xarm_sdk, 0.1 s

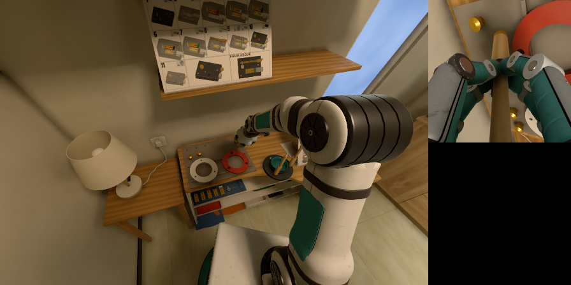R 619 164 165, 42 13 -90, -72 65 -24, 7, tips 0 -11 146, 12 -4 146, 7 10 146, -7 9 146, -10 -3 146. Camera 19 203 817, 64 13 -75, 20 -98 0
arm.set_servo_cartesian([618.5, 163.9, 165.3, -165.1, 21.6, -126.8])
arm.set_gripper_position(38)
arm.move_thumb(0.0, -11.2, 145.7)
arm.move_index(11.9, -4.4, 146.0)
arm.move_middle(7.2, 9.9, 146.1)
arm.move_ring(-6.7, 9.0, 145.9)
arm.move_little(-10.0, -3.3, 146.0)

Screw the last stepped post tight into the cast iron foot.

arm.set_servo_cartesian([623.5, 106.9, 174.0, -163.6, 15.9, -120.3])
arm.set_gripper_position(170)
arm.move_thumb(0.0, 17.1, 124.1)
arm.move_index(-25.1, 8.5, 110.6)
arm.move_middle(-15.2, -23.9, 110.1)
arm.move_ring(16.9, -21.2, 109.9)
arm.move_little(27.9, 9.1, 109.6)
